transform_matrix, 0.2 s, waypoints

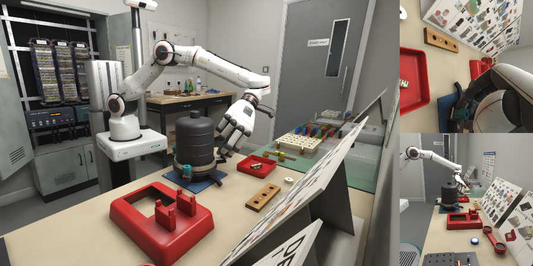R 635 152 84, -40 -41 -82, 71 -70 0, 14, tips 17 48 176, 34 83 178, 9 85 177, -14 58 83, -31 58 75. Base. Camera 1123 -360 361, -74 61 -29, 63 77 1
matrix: 0.571 0.715 -0.404 0.635 0.587 -0.700 -0.407 0.152 -0.573 -0.005 -0.819 0.084; gripper: 0.014; thumb: 0.017 0.048 0.176; index: 0.034 0.083 0.178; middle: 0.009 0.085 0.177; ring: -0.014 0.058 0.083; little: -0.031 0.058 0.075
base: 0.000 0.000 0.000

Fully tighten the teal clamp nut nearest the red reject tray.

matrix: 0.641 0.617 -0.456 0.636 0.502 -0.787 -0.358 0.154 -0.580 0.001 -0.815 0.086; gripper: 0.000; thumb: 0.018 0.050 0.176; index: 0.034 0.082 0.178; middle: 0.009 0.084 0.177; ring: -0.014 0.058 0.084; little: -0.031 0.058 0.076
